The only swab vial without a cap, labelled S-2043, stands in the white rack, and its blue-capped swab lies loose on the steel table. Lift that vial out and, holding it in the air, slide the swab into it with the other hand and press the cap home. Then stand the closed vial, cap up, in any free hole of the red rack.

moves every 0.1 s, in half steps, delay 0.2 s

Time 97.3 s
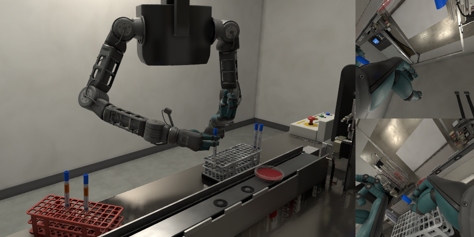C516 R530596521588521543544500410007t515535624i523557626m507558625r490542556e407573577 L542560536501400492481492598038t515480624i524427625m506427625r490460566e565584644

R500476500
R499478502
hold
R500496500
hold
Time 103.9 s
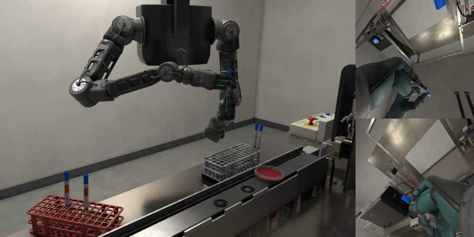C516 R543544536588519543544504410007t516535625i523556626m507557624r490543556e405561558 L542560536501400492481492598006t515468624i523448625m506447625r490460566e565584644

Lt501486496i498507498m499507497r500500497
hold
Li499507497r500500497
Lm500506497r500499497
hold
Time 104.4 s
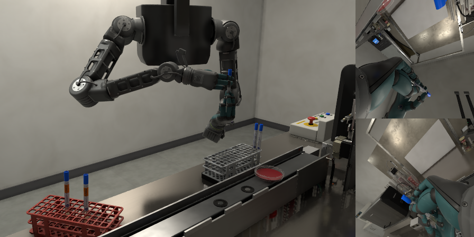C516 R543544536588519543543504410007t516535625i523556626m507557624r490543556e405561558 L542560536501400492481492598003t515466624i523448626m506448625r490460561e565584644

hold
Rt501507498i500496499m500498500 Li498505498r500499498
Rt499500500i500499500m500499500
Rt500498500i500502500m500502500
Rt500496500i500504500m500504500 Lr500499499
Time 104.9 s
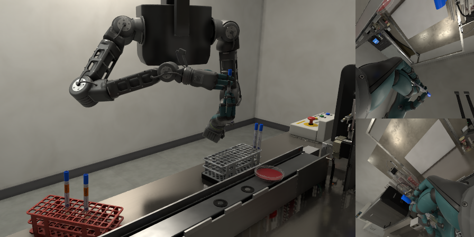C516 R543544536588519543543504410007t515535625i523557626m507558625r490543556e405561558 L542560536501400492481492598003t515466624i524449625m506448625r490458557e565584644

Rt500491500i500512500m500511500r500499502
Rt500492499i500510499m500510500r500498506
Rt500495499i500506499m500505500r500497507
Rt500499500i500501500r500498506
R500492500r500499504
